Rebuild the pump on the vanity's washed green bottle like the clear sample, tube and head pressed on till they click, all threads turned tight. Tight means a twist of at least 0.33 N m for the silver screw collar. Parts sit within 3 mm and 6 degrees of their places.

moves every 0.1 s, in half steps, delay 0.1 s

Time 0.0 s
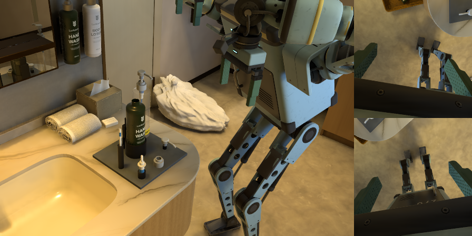C534 R510592536501600500456501590110e483572599 L541610453499600500456499590110e616561434

hold
B500500495
B500500482
B500500465
B500500450
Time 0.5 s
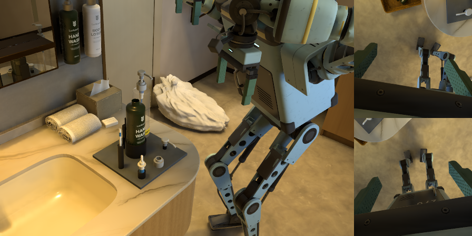C534 R510591539501600500459501591110e484572601 L537610455499600500459499591110e613561434

B500500439
B500500434
B500500434
B500500440
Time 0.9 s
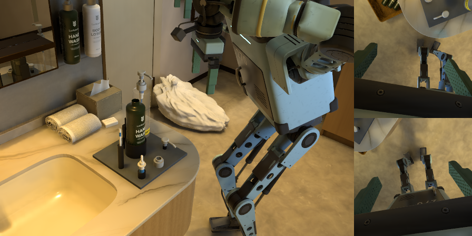C534 R506592559501600499479501598110e495572626 L515610470500600500479500598110e584561434

B500500453
B500500468
B500500485
hold
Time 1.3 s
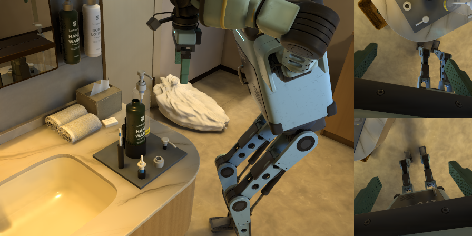C534 R505592568501600499490501599110e502572636 L505610480500600500489500599110e570561436

hold
L487524484499500504484 B500500499
L472548467498500512461
L462568454499500514500
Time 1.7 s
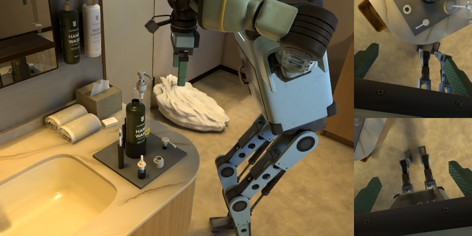C534 R506592568501600499490501599110e502572636 L503616476496600500489500599091e570564434

L457578445499502517460
L454582442499502520471
L454582445499500520469
L456584449497500516500
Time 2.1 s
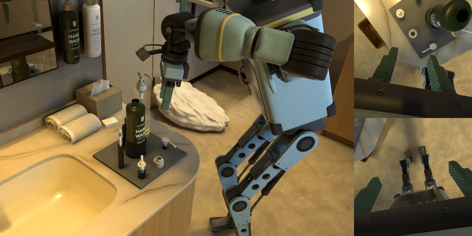C534 R505591568501600499490501599110e502572636 L493633464483598500490499599034e571574428

L457588455496500515490
L457592461498500512500
L461590469499500507500
L469578478499500504500e473526499
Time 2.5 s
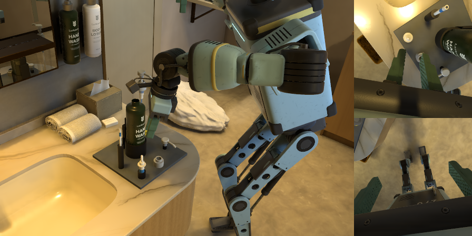C534 R505591568501600499490501599110e502572636 L484653456475597498490499600024e567581426

L477558487
L488532493
hold
hold
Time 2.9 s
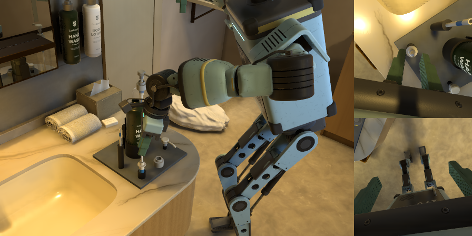C534 R505592568501600499490501599110e502572636 L481661454474597498490500600024e563584427

hold
L502518501
L499538502
L499542502502502501500
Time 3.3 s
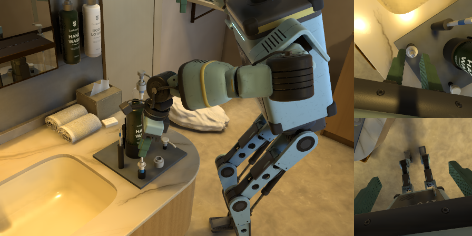C534 R506592568501600499490501599110e502572636 L481665454474597498490499600024e562585427

L500534500
L501520498500500500500
hold
hold
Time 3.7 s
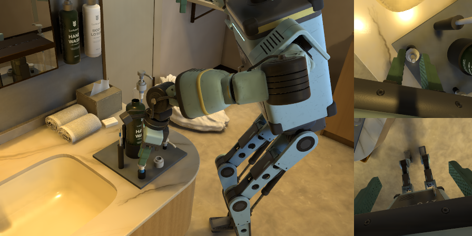C534 R505592568501600499490501599110e502572636 L481670454474597499491499600024e561586427

L500500500500500500476
hold
hold
hold
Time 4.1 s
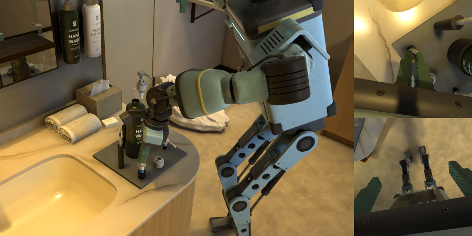C534 R505592568501600499490501599110e502572636 L481670454474597499491499600005e561586427

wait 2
L500474500
L499446502
L497424503
L496414505
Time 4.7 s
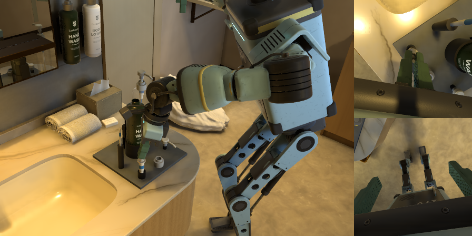C534 R505591568501600499490501599110e502572636 L481662454474596499491499600005e564583427

L492406504
L488406506
L482408509
L475416516
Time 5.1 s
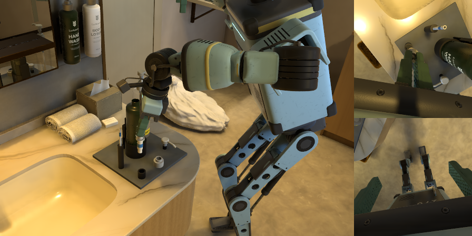C534 R505592568501600499490501599110e502572636 L479642455474596499491499600005e565576429

L457440525
L442462533
L445484530
L457498525
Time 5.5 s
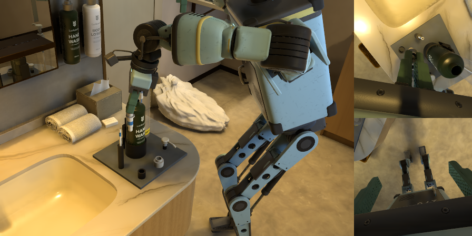C534 R505592568501600499490501599110e502572636 L469630461474597498491499600005e555569437

L477502512
L492500504
hold
hold
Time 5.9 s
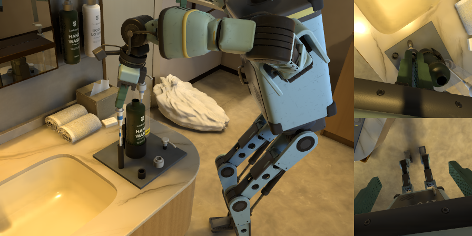C534 R506591568501600499490501599110e502572636 L465630463474597498491499600005e552569439

hold
L500508500
L499516502
L498520499
L498522499
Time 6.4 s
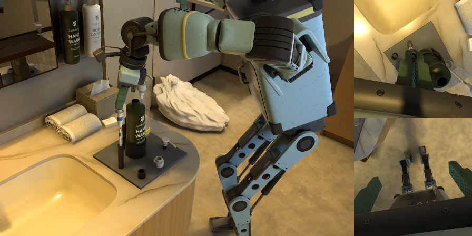C534 R506591568501600499490501599110e502572636 L464632464474597499491499600005e552569439

L500526500
L500530500e494516495
L503538500
L501544498
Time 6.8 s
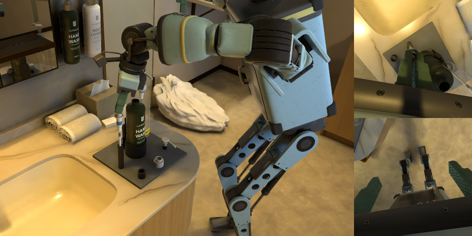C534 R506592569501600499490501599110e502572636 L464636464473596498491499600005e551571438

L501540498
hold
hold
hold
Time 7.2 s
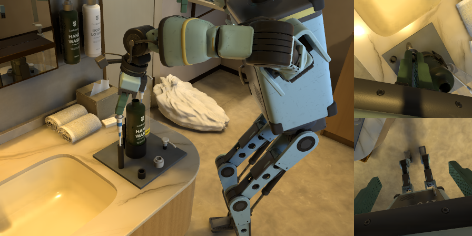C534 R506592569500600499490501599110e502572636 L464636464471596498491500600005e551571438

L501510496
L501478496
L498434499501500498500
L500398503
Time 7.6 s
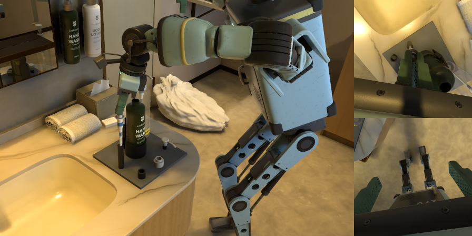C534 R505592568501600499490501599110e502573636 L464635463474596498491499600005e551571438

L503388503
L502392501499500502500
L499394502
L500396503
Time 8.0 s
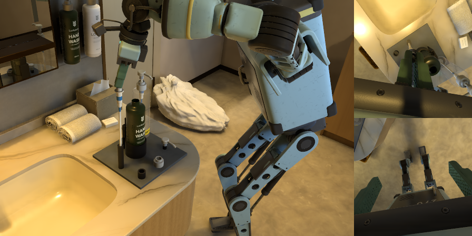C534 R506591568501600499490501599110e502572636 L464609464472596498491499600005e554561443

L507398516
L515406533500500503500
L527432555500500500500
L536458573
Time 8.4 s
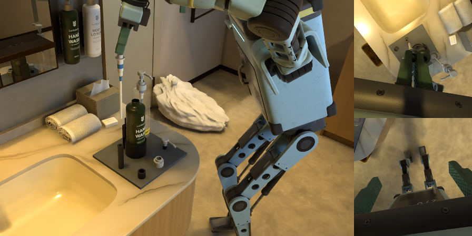C534 R505591568501600499490501599110e502572636 L466590467472596498491499600005e554555448

L535482572501500498500e510484510
L527496555e503498500
L514502527501500498500
L505502507
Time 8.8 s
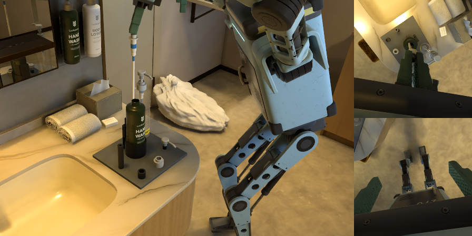C534 R506591568501600499490501599110e502572636 L473584482473596499491499600005e556552451

hold
hold
L499530502
L497562500
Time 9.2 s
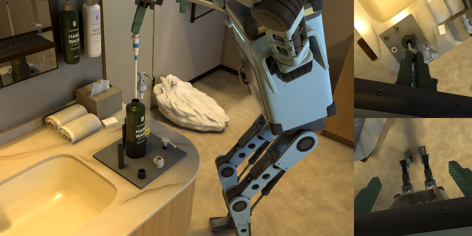C534 R506591568501600499490501599110e502572636 L474586483473596499491499600005e556552450

L498588499
L498598499
L500604500
L500602500
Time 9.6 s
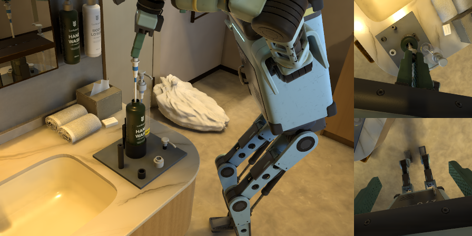C534 R505591568501600499490501599110e502572636 L473607483473596499491499600005e556558445

L500596500
L499590502e487530484
L500576500e487528487
L500560500
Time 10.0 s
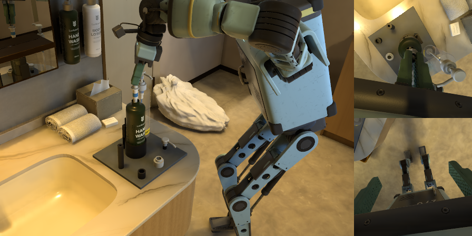C534 R505592568501600499490501599110e502572636 L474625483473596499491498600005e554563442

L500542500
L500528500
L500514500
hold
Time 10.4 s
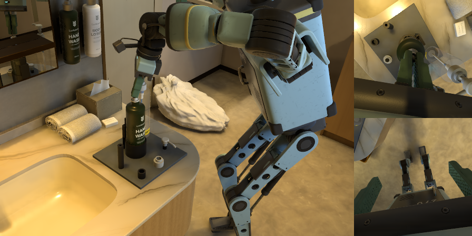C534 R506591568501600499490501599110e502572636 L474633483473596499491498600005e552566441

hold
L500504500500500500517
hold
hold
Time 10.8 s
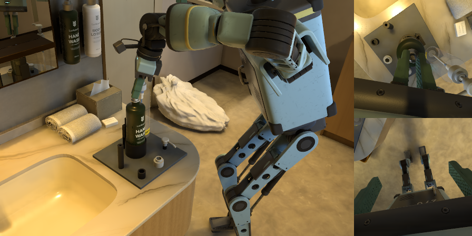C534 R505592568501600499490501599110e502572636 L474633483473596499491499600019e552566441

hold
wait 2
L501476498500500500504
L507458495500500497510
L525464484502500491500
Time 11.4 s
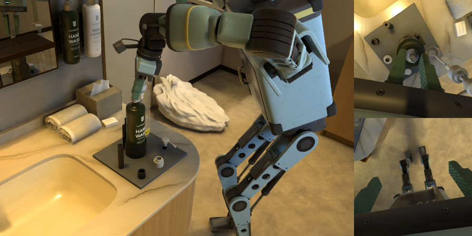C534 R505592568501600499490501599110e502572636 L474630482473596499491499600032e553565441

L545486470503500484509
L566506450502500476500
L576520443501500470504
L570542451501500473500
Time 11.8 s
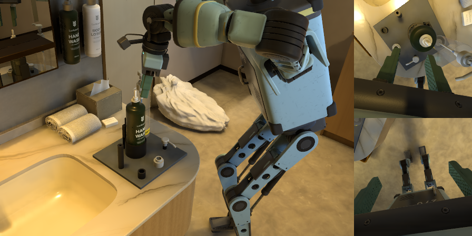C534 R505592568501600499490501599110e502572636 L485628474487599500491498600045e560568435

L553564463502500478500
L530586478
L509598492499500494500e488536486
L500604500
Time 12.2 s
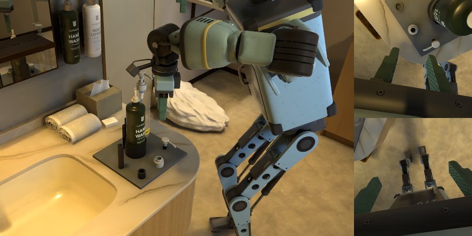C534 R506591568501600499490501599110e502572636 L494643468499600501490499600045e561575431

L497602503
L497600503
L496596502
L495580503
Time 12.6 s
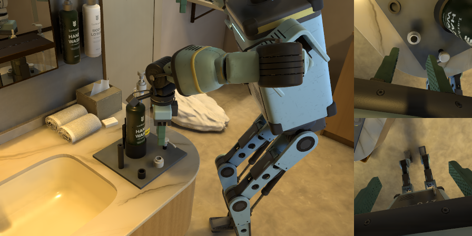C534 R505592568501600499490501599110e502572636 L494666468500600501490499600045e554581431

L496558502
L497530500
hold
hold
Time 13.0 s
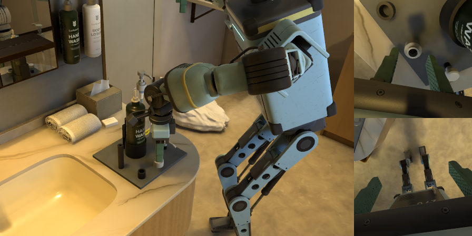C534 R505592568501600499490501599110e502572636 L493676468500600501490499600045e551584432

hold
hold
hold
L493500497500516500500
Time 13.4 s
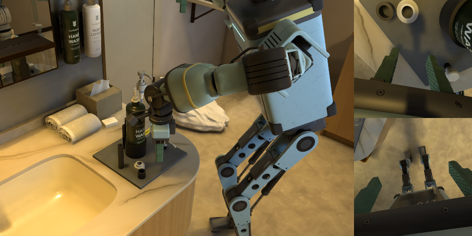C534 R505592568501600499490501599110e502572636 L493676468500600501490499600045e551584432

L485500493500536500500
L478500490500552500500
L470500486500562500500
L468500485500568500500
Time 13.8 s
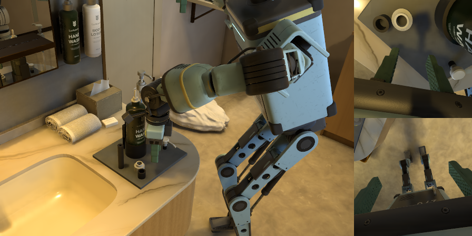C534 R505592568501600499490501599110e502572636 L490676467500600501520499598045e549585433

L470500486502570501500
L470500486502570501500
L471500485499566502500
L476500488499552502500
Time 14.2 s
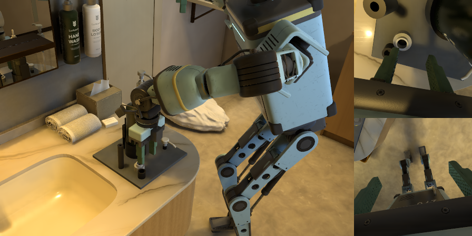C534 R505591568501600499490501599110e502572636 L483676463500600502566499575045e546587434

L483500492500536500500
L493500497500520500500
hold
hold
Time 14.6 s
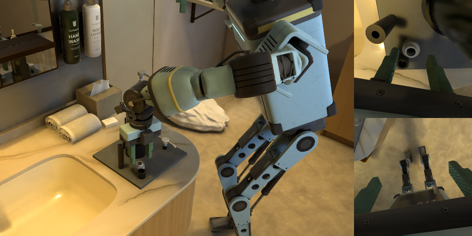C534 R505592568501600499490501599110e502572636 L480676462500600501582499558045e545588435

hold
L497520497
L494538498
L496542499e489522501
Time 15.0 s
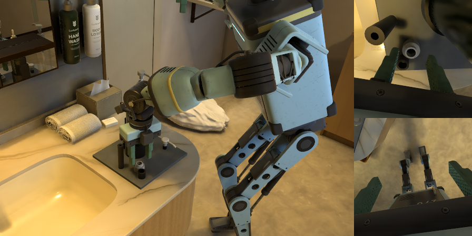C534 R506591568501600499490501599110e502572636 L479679462500600501582499558045e543589435

L497534497
L498520499
L500506500
hold
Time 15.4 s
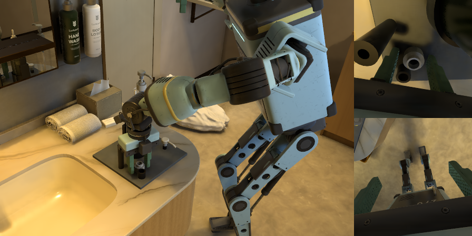C534 R505592568501600499490501599110e502572636 L479685462500600501582499558045e542592435

hold
L500500500500500500460
L500500500500500500460
L500500500500500500465
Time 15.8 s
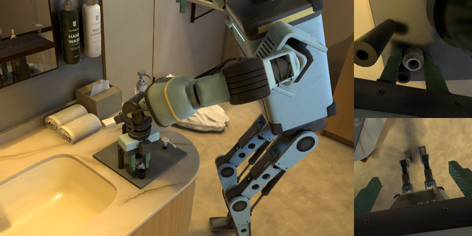C534 R505592568501600499490501599110e502572636 L479685462500600501582499558030e542592435

hold
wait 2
L500470500500498500500
L500438500500492500500
L501412498500472500500
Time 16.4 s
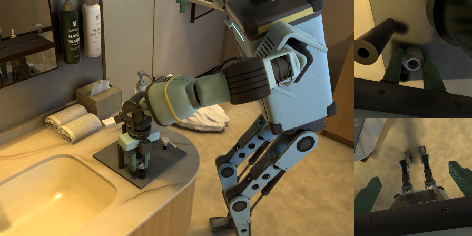C534 R505592568501600499490501599110e502572636 L479681462500600501581500559030e544589435

L504402495500450500500
L502404494501434498500
L501416496501422498500
L498428499498416499500
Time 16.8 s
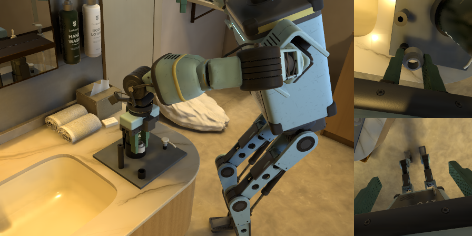C534 R506591568501600499490501599110e502572636 L479663461499600501557499582030e548582434

L500434500498414499500
L500438500501414498500
L500440500500414500500
L500440500500414500500e511472509
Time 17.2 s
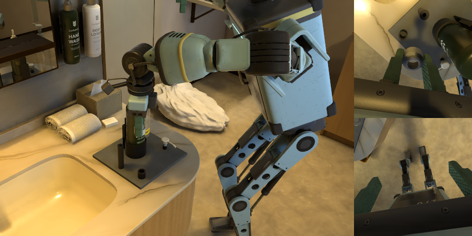C534 R505592568501600499490501599110e502572636 L479646460499600501489499599030e552572437

L500440500500416500500
L500442503500416500500
L499444507500414500500
L496450517501414498500
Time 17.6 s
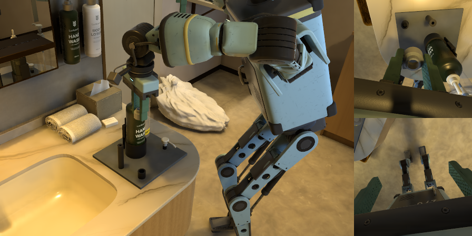C534 R505592568501600499490501599110e502572636 L479633461499600501432499573030e554566440

L493460528501416498500
L488472544498416499500e484488520
L485482560498416499500e475504516
L485494570500420500500e466508516
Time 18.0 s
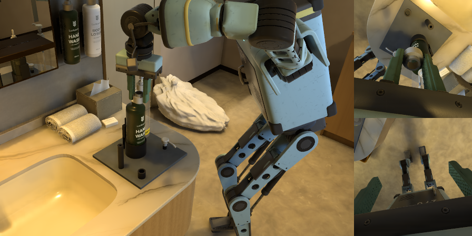C534 R506592568501600499490501599110e502572636 L477625469500600500402500518030e550562445

L485502570500430500500e465512515
L489516555500450500500e471520507
L492532532500470500500e477526500
L496538515502486501500e487522494
